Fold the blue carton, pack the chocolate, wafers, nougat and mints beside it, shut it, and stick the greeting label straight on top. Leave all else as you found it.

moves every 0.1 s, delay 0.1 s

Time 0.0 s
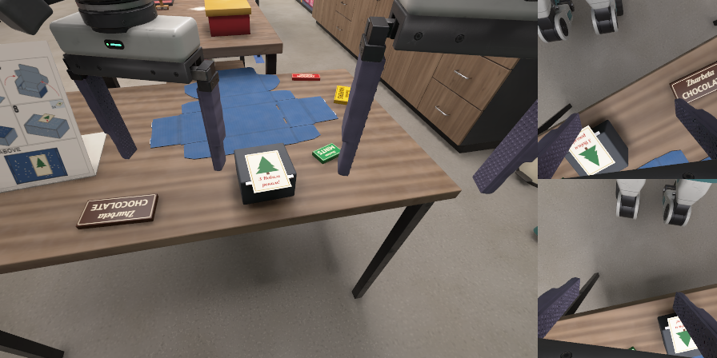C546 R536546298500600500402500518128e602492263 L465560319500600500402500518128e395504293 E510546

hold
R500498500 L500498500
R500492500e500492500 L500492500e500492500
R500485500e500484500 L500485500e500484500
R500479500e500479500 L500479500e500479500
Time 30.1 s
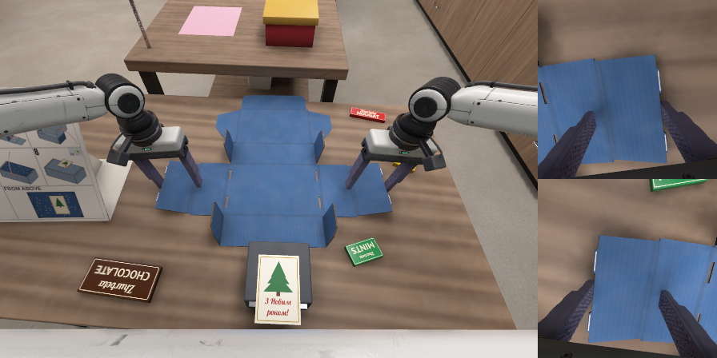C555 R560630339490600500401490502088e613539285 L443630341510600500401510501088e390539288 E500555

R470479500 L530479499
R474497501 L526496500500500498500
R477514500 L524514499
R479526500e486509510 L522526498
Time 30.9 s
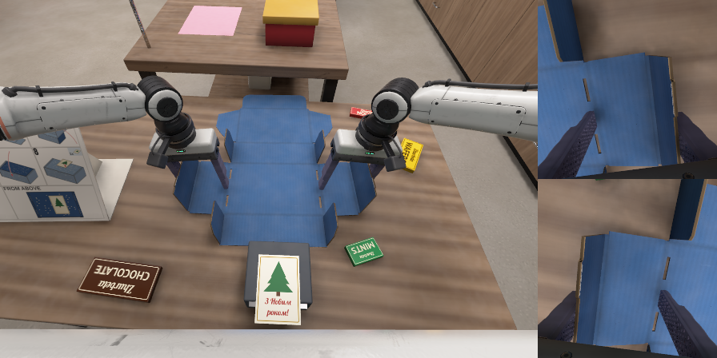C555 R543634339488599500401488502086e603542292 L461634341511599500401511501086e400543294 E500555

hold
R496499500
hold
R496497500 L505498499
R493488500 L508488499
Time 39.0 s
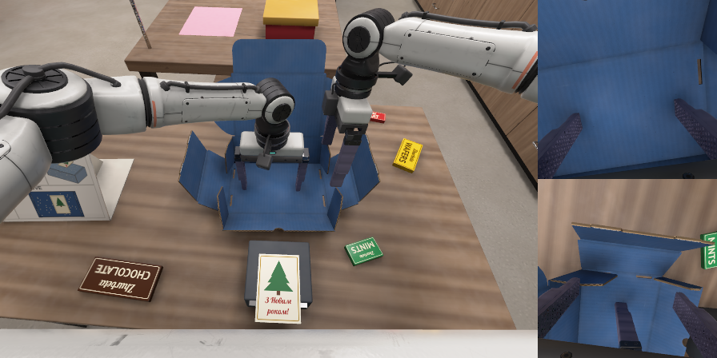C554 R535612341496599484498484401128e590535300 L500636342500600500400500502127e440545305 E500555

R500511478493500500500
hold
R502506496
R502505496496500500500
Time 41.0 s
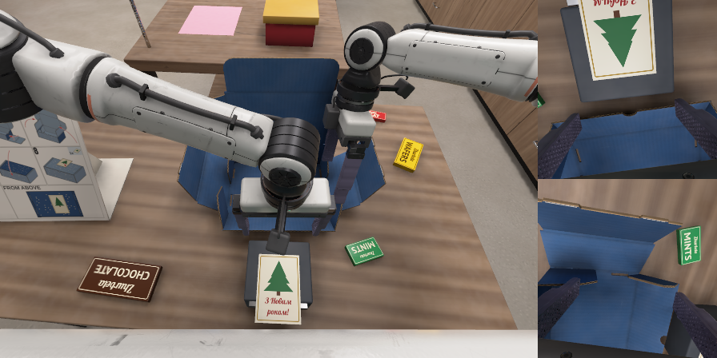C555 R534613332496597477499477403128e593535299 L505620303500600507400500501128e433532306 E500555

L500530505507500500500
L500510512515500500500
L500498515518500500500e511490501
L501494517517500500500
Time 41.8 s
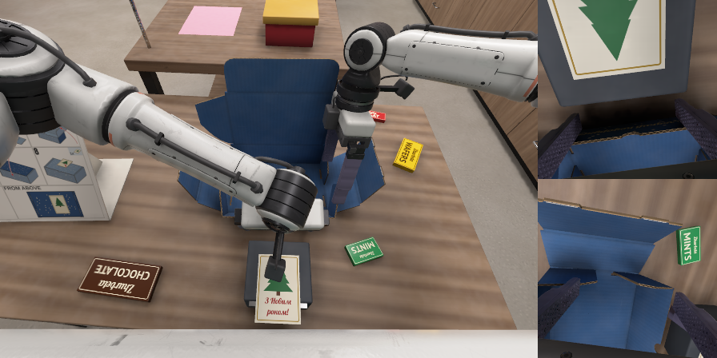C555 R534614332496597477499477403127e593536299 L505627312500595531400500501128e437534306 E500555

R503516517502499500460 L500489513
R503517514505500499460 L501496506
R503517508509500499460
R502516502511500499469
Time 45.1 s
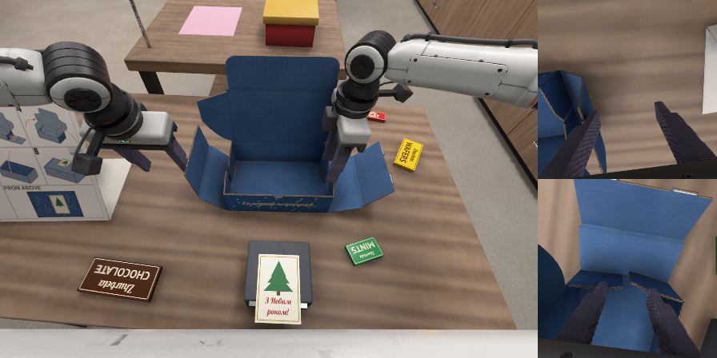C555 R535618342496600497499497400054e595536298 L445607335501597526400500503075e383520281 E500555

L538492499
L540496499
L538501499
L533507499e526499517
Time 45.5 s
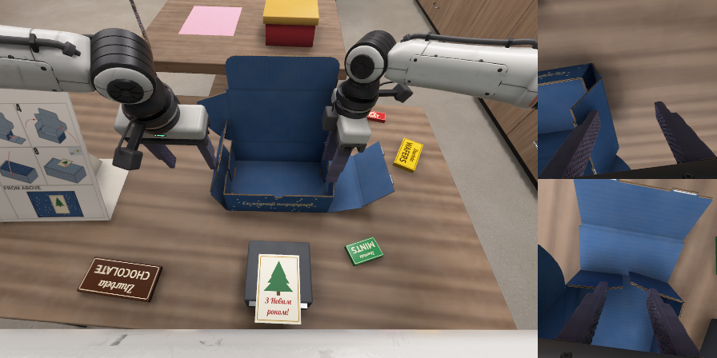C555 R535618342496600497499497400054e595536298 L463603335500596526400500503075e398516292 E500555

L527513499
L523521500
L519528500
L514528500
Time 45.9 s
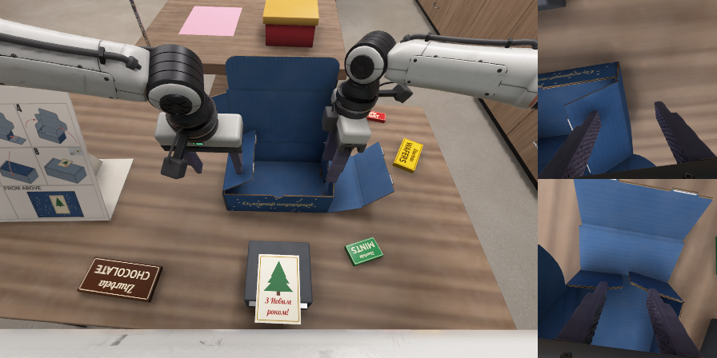C555 R535618342496600497499497400054e595536298 L473609334500596526400499503074e405518297 E500555

L508526500500500499476
L501523500
L496519501
L495512501
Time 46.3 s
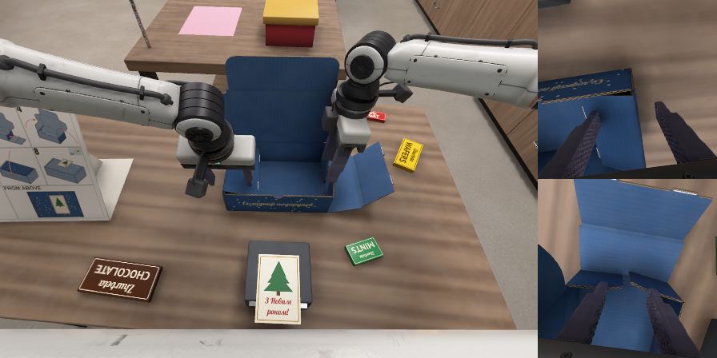C555 R535618342496600497499497400054e595536298 L477619334501596526400500503074e409525300 E500555

hold
L496503501499500502500
hold
hold
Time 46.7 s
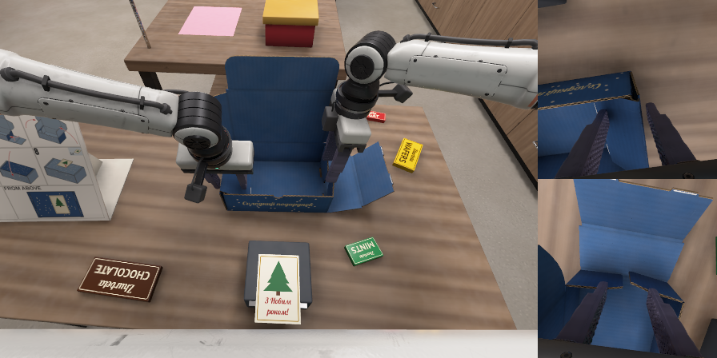C554 R535618342496600497499497400054e595536298 L477622334502596526400501503051e409527300 E500555

hold
L500508501500500501481e505499502
L502513501500500501471e510503504
L501514501e507507503
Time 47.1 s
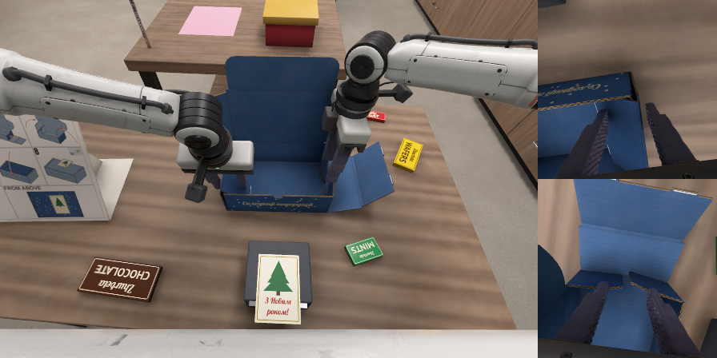C554 R535618342496600497499497400054e595536298 L477623334502597526400501503051e409526300 E500555

L498513501
L495511501
L496508501
L494509501499500501497
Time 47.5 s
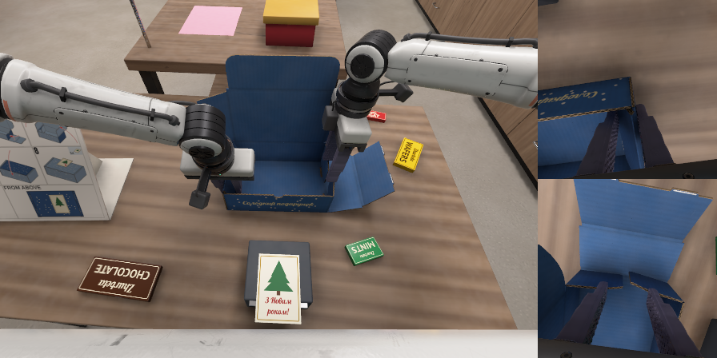C554 R535617342496600497499497400054e595536298 L477627334502596526400501503024e410529301 E500555

L493508501499500501490
L493506501500500501490
L496504501500500501492
L497504501499500501493
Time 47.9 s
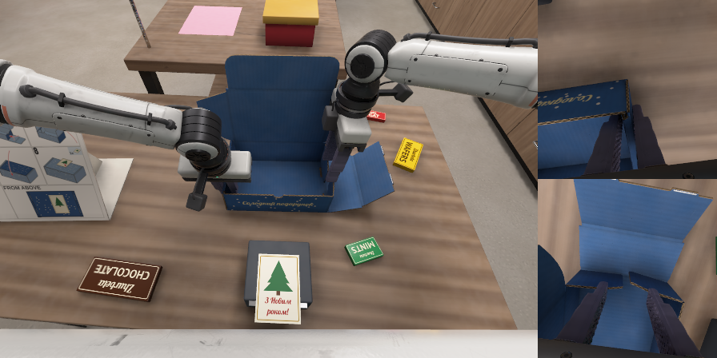C554 R535617342496600497499497400054e595536298 L475629334502596526400501503015e409530300 E500555

L498503501
hold
L499503501500500501500
L499502501500500501496
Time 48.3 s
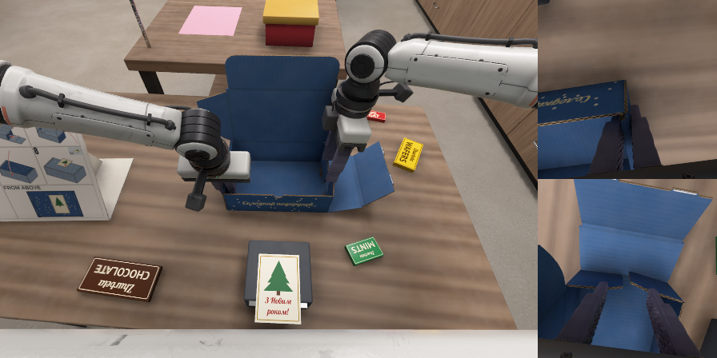C554 R535617342496600497499497400054e595536298 L475629334502597526400501503010e409530300 E500555

hold
L499502501
R501508498499500500476
R500493500
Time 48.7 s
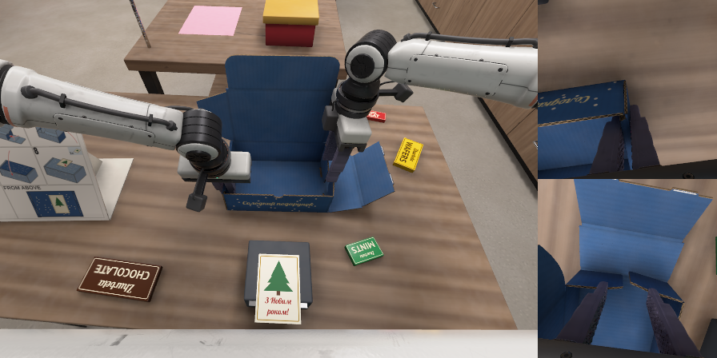C554 R535617342496600497499497400054e595536298 L474629334501596526400500503009e409530300 E500555

R497476503500500499460
R481468507501501500460
R467474507500503501460
R467486507499513503477e478492509
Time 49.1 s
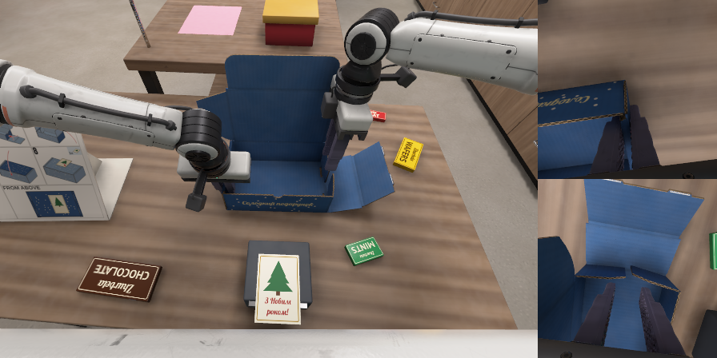C555 R531609343496600497499497400023e592533299 L474629334501596526400500503009e409530300 E500555

R472494506499524506500
R474498505498529508500
R473500504497530508500
R472501504496530508500
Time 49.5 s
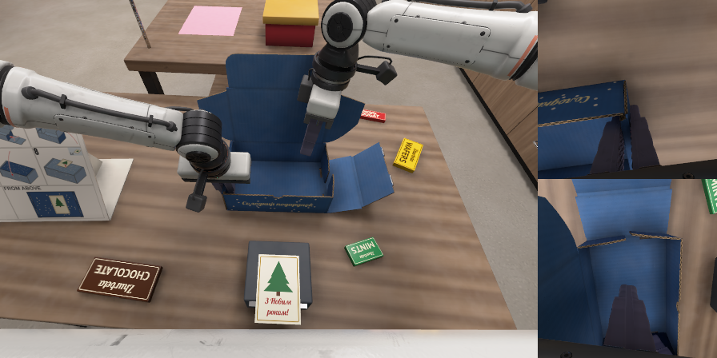C555 R518605345488599497470494405000e586532302 L474630334501596526400500503008e409530300 E500555

R470501504495529508500
R471500505495529508500e491503503
R471500505494529509500e493503502
R472500505493528509500
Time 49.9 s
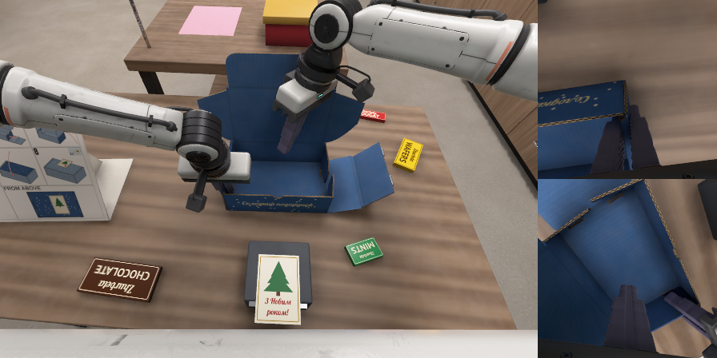C555 R505605347476597499433482428000e582534303 L474630334501596526400500503008e409530300 E500555

R472501504491528509500
R471501504490528509500
R472501504490528509500
R473502504489527509500
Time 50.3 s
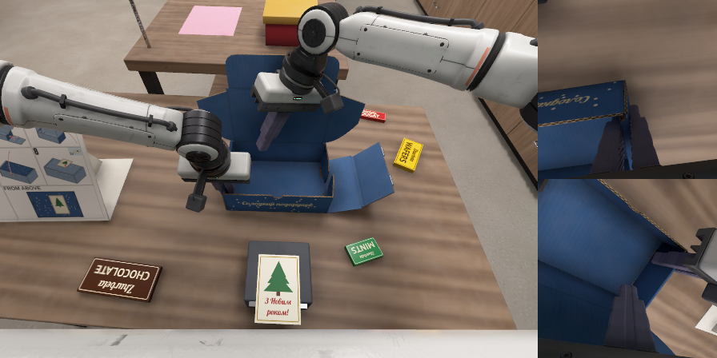C555 R493605348463593500413465465000e578537304 L474630334501596526400500503008e409530300 E500555

R474504504489525508500e491506501
R470514503493516505500
R466521503498506502500
R477522502
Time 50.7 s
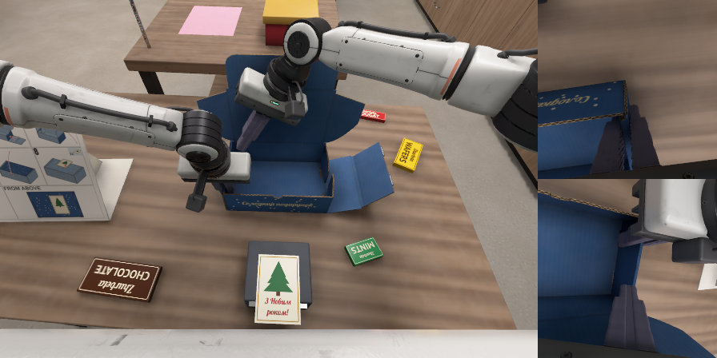C555 R479609350453588501412453503000e568543305 L474630334501596526400500503008e409530300 E500555

R493518501
R501511501
R500504500
hold
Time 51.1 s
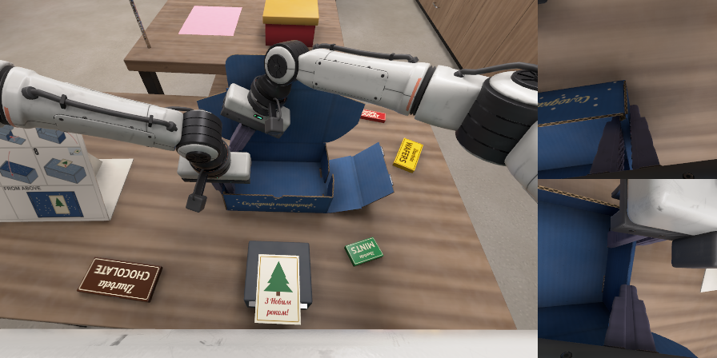C555 R475615350453588502412453503000e566545305 L474630334501596526400500503008e409530300 E500555

hold
R501506500
R502510500
R503514500
R504517500
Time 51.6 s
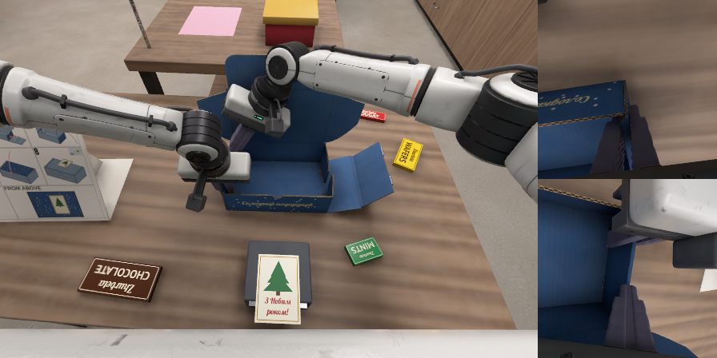C554 R475615351452588502412452503000e566546305 L474630334501596526400500503008e409530300 E500555

R504519500
R504520500 L500502500500500500505
hold
hold
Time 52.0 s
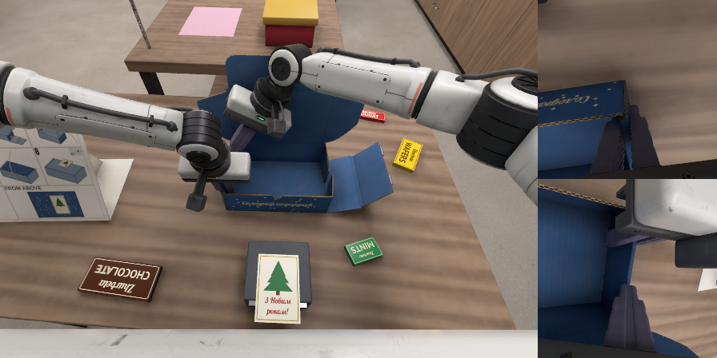C554 R475616351450587502413450502000e567547305 L474630335500596526400500503009e409530301 E500555

hold
hold
hold
hold
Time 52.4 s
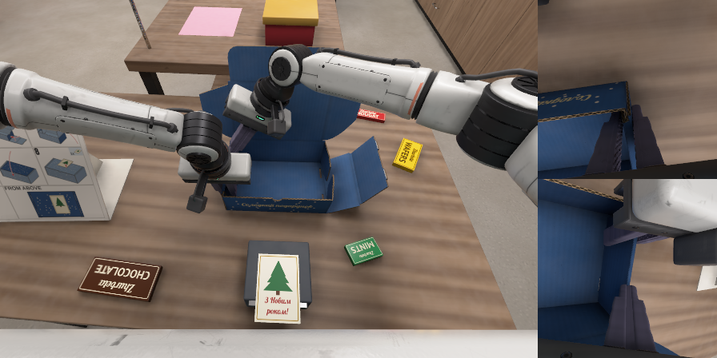C554 R474615351450587502413450502000e567547305 L474630334501596526400500503014e409530301 E500555

L499501502499500500486
hold
hold
hold
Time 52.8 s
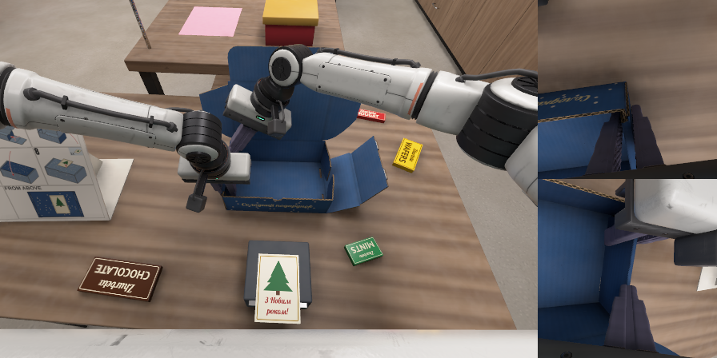C554 R475615351450587502413450502000e567547305 L474630334501597526400500503014e409530301 E500555

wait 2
L501503502
L501508502
L501512502
L500515502
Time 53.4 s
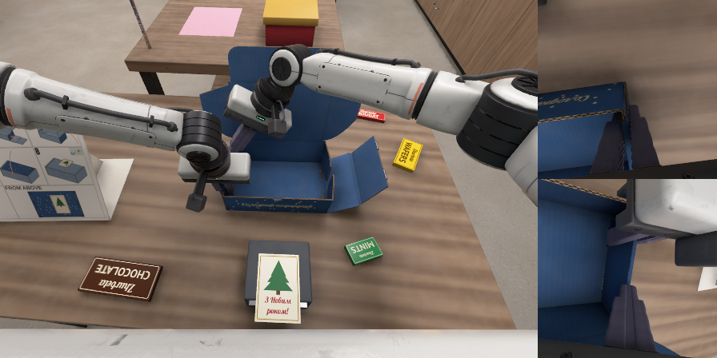C554 R475616352450587502413450503000e567547305 L474630335501597526400500503008e409531301 E500555

L500517502
hold
R503515500 L500513501
R502508500 L500505501
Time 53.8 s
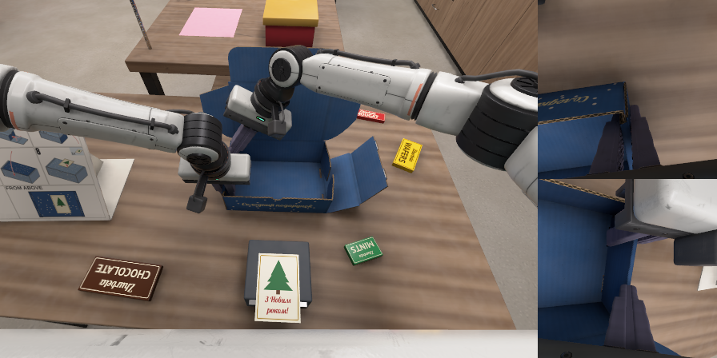C554 R475616352450587502413450502000e567547305 L474631335501596527400500503009e409531301 E500555

R501505500 L500502501
hold
R502504500 L501501501
hold
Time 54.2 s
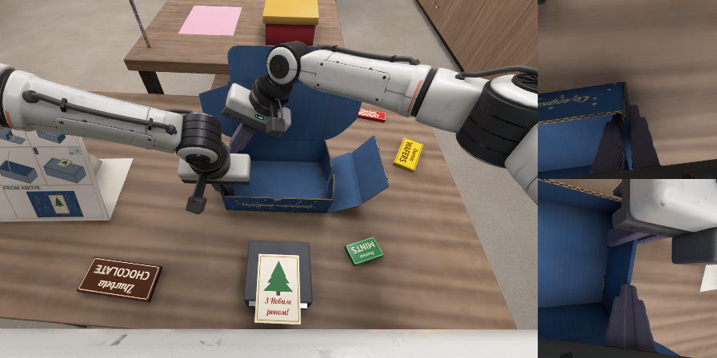C555 R475615351452588502412452503000e567546305 L474630334501596527400500503009e409531300 E500555

hold
R501507499 L500500501
R502510499 L500499501
R502513499e500502499
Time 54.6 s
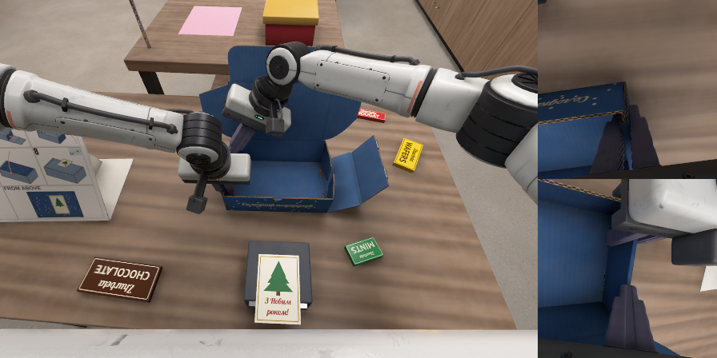C555 R475615351452588502412452503000e567546305 L474630334501596526400500503009e409531300 E500555

R503517499e498502500
R504519499e499504499
Re498507499 L500498501499500500510
R504520499 L500498501499500500505
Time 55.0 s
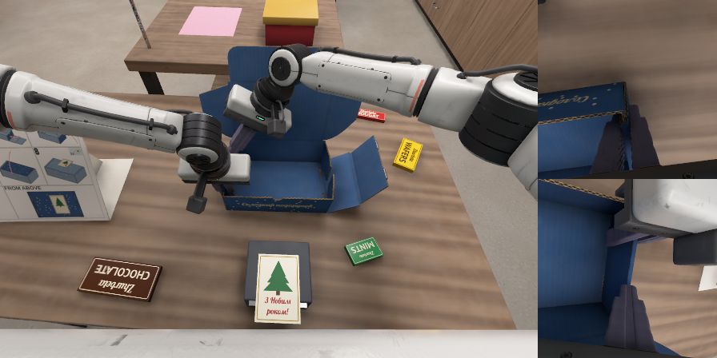C554 R475615351451587502413450502000e567546305 L474631334501596527400500503009e409531300 E500555

hold
hold
hold
hold
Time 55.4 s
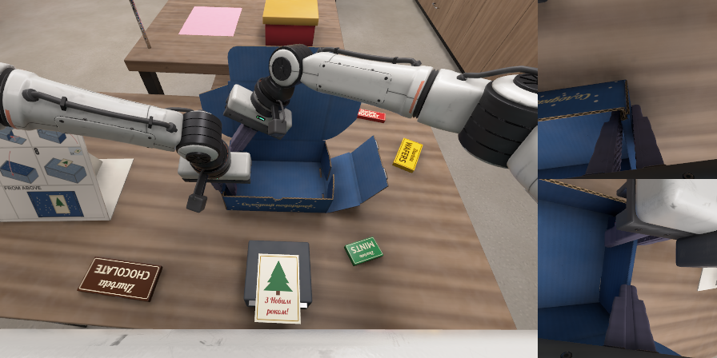C554 R475615351450587502413450502000e567546305 L474629335501596527400500503014e409531300 E500555

hold
hold
L499503501499500500486
hold
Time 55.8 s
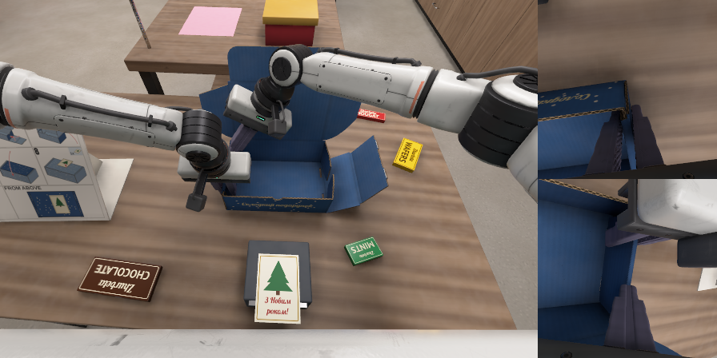C554 R475615351450587502413450502000e567546305 L474629335501596526400500503010e409530300 E500555

hold
L500507501
L500512501
L500517501
L500520500
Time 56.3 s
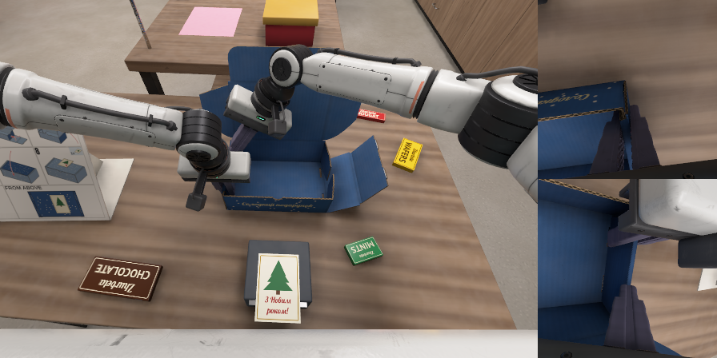C554 R475616352450587502413450502000e567547305 L474630335501596526400500503009e409531301 E500555

L500520500e505508502
R503518499 L500517500e505505502
R502511499 L500509500
R501505499 L500502500
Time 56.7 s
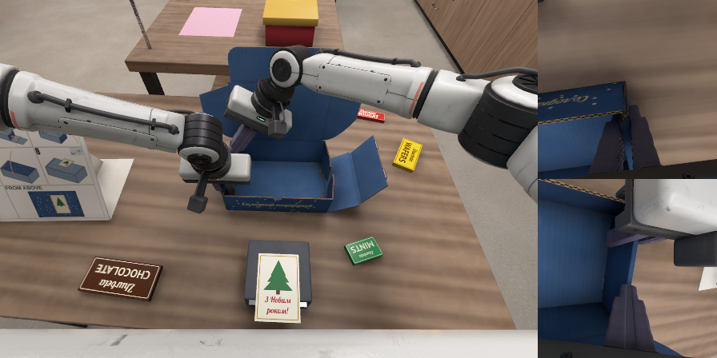C554 R475616352450587502413450502000e567547305 L474631335500596527400500503009e410531301 E500555

R501504499 L500501500
hold
hold
R502507499 L500500500499500500510
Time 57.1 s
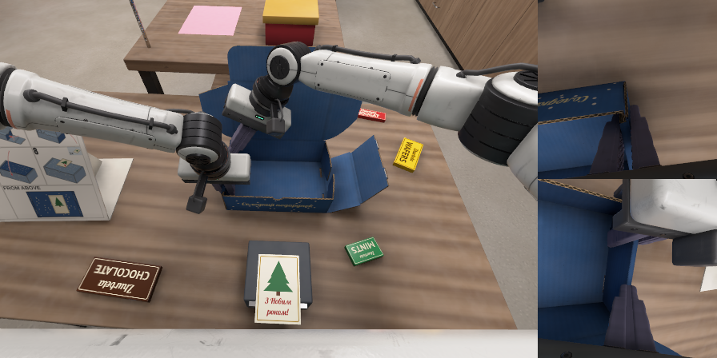C555 R475615351452588502412452503000e567546305 L474630334501596527400500503009e409530300 E500555

R502511499500500499500 L500500500499500500505
R503514499 L500497500
R504517499 L501495500
R504518499
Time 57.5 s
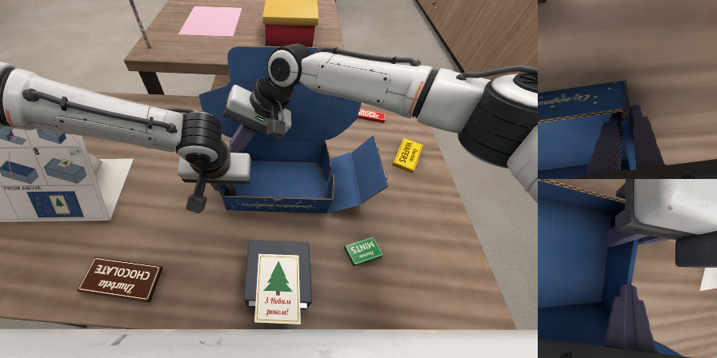C554 R475616351451587502413451503000e567546305 L474630335501596527400500503014e409530300 E500555

hold
R504518499499500497500 L499502501
hold
hold
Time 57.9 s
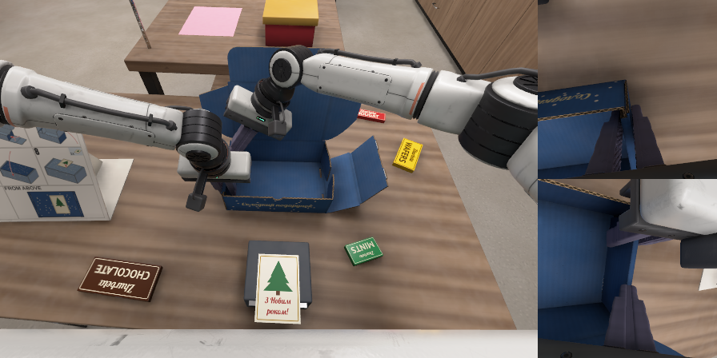C554 R475616351450587502413450503000e567547305 L474629335501596526400500503014e409530300 E500555

hold
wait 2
L499502502
hold
L500502502
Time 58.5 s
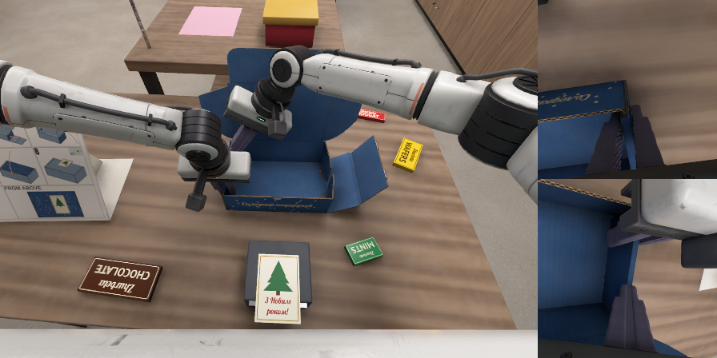C554 R475616351450587502413450503000e567547305 L474629335501596526400500503014e409530300 E500555

hold
hold
L500501501499500500486
hold
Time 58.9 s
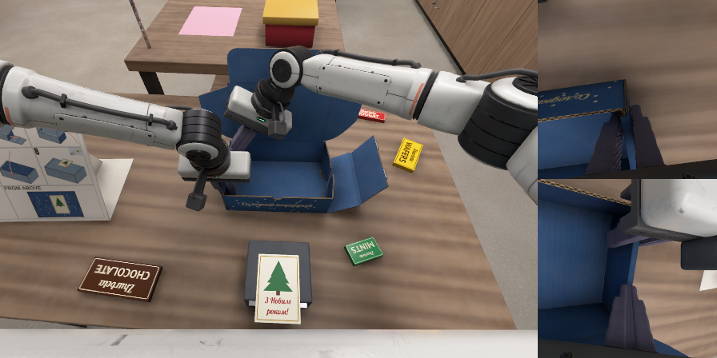C554 R475616351450587502413450503000e567547305 L474629335501596526400500503014e409530300 E500555

hold
hold
hold
hold
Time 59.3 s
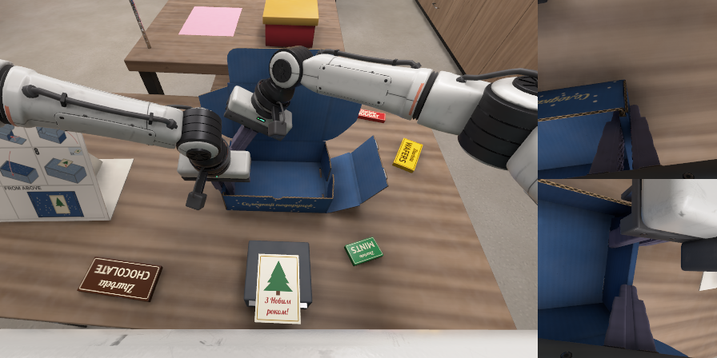C554 R475616351451587502413450503000e567547305 L474629335501597526400500503009e409530300 E500555

L500502501
L500506501
L500511501
L500514501
R503515499 L500516501
R502509498 L500512501
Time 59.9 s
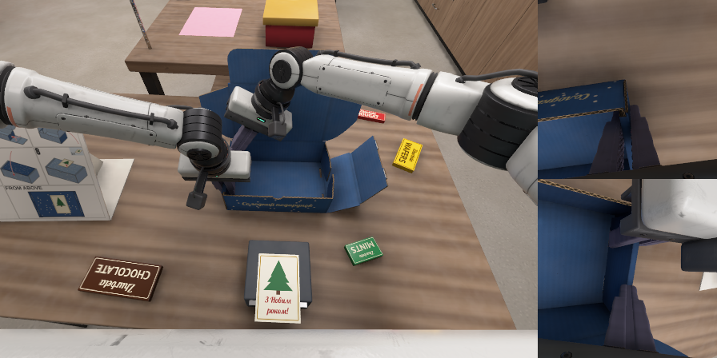C554 R475616352451587503413451503000e567547305 L474630335501597526400500503009e409531301 E500555

R501503498 L500506500
R500502498 L500505500
R500501499
hold
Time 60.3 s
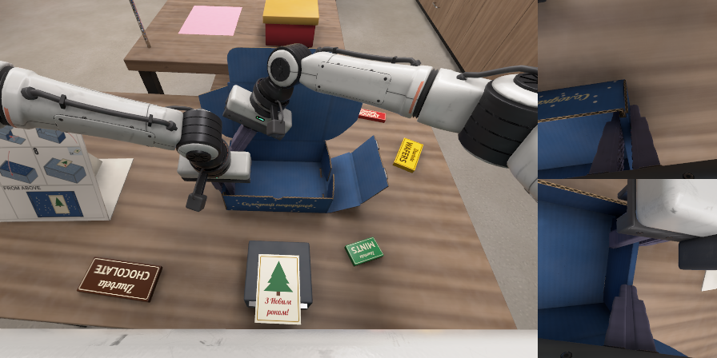C555 R475616350452588502412452503000e567546304 L474629334500596527400500503009e409530300 E500555

hold
R500496500 L500503501
R503489499500500500540 L500502501
R517477498501501499540
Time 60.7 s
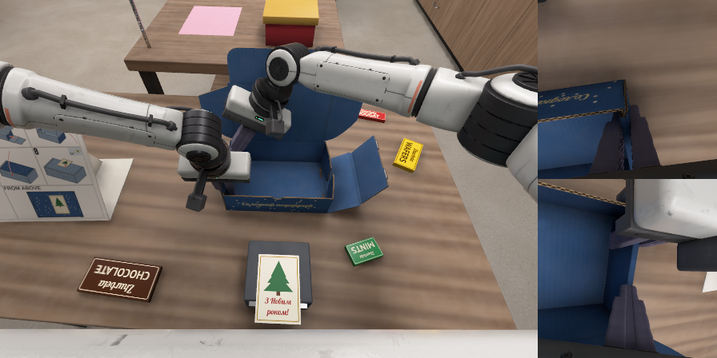C555 R475615350453588502412453503000e567546305 L474629334501596526400500503009e409530300 E500555

R533471496502501497540e532476498
R544477491503501492540
R550487487505501488540
R552492486506501486539
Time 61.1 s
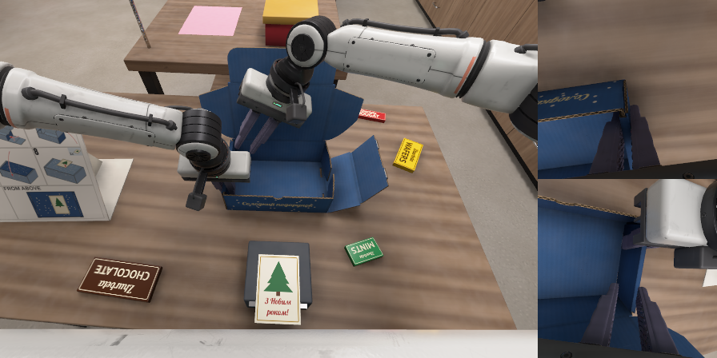C555 R488605348458591505409458503036e579537304 L474630335501596526400500503009e409530300 E500555

R553494485506502486500e531476488
R553494485506502486500 Le500499500
R553494485505501486500
R554494485505501486500
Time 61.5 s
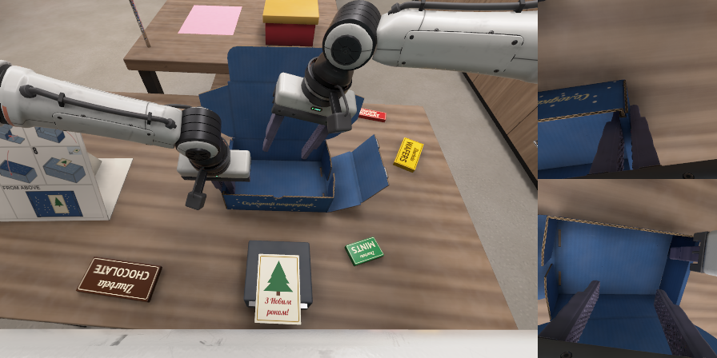C555 R513600341480596517402479502075e596525297 L474629335501597526400500503009e409529300 E500555

R554494485506502486500
R554495487505502488500
R553496489503501491500e529491477
R554498491501501494500
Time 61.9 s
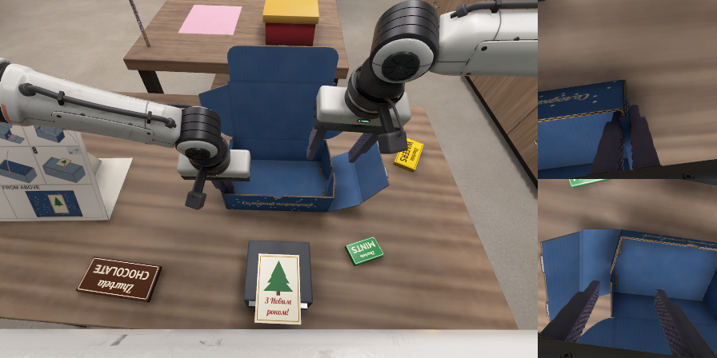C555 R534598335496597525400495503075e605521290 L474629335501597526400500503009e409529300 E500555

R554499493
R554501495
R553501495
R551506495 L500501499500500500500
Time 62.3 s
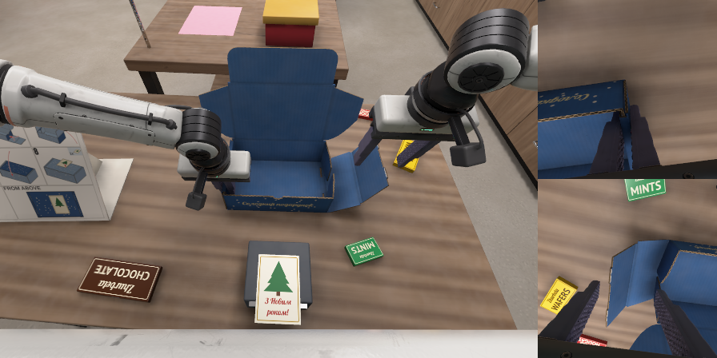C555 R557598332501597526400500504075e620523276 L474629335501597526400500503009e409530300 E500555

R547513495e521508465
R529530497e511509481 L500501500
R507541499e501510500
R486525501
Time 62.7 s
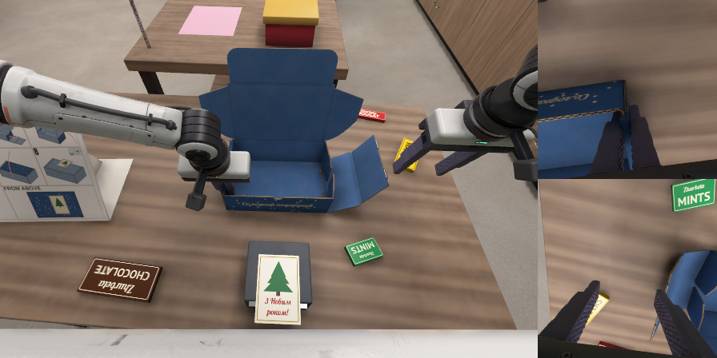C555 R576604330500597526400499504075e629526262 L474629334501597526400500503009e409530300 E500555

R473499502
R467487502
R465486501
R461486502
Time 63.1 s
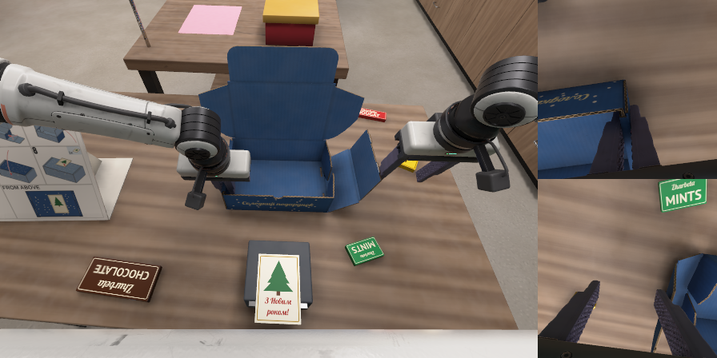C555 R567608330501597526400500504075e625526270 L474629334501597526400500503009e409529300 E500555

R458488502
R455493502e473492531
R455499502e469494531
R463506502e473499525
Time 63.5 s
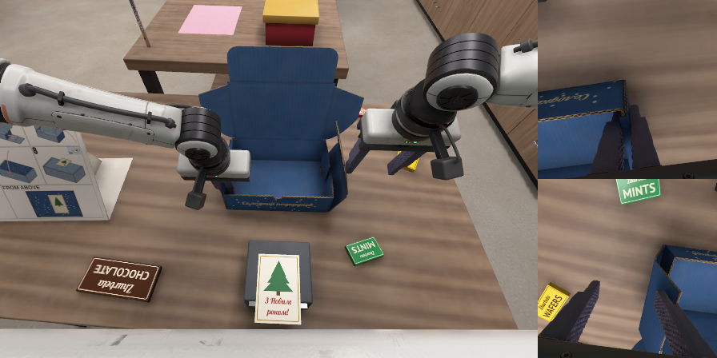C555 R549603331501597526400500504075e615524282 L474629334501597526400500503009e409529300 E500555

R473512501
R478520501
R480527501 L500501500
R485528501
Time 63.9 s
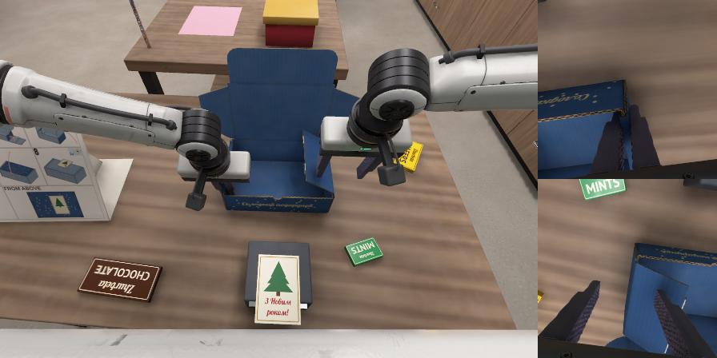C555 R535609332502597526400501505074e604526292 L474630334501597526400500503009e409530300 E500555

R492526500500499501476
R500523500
R505520500500500500460e501506500 L500501500500500500513
R502516500500500500460e498505501 L500500500
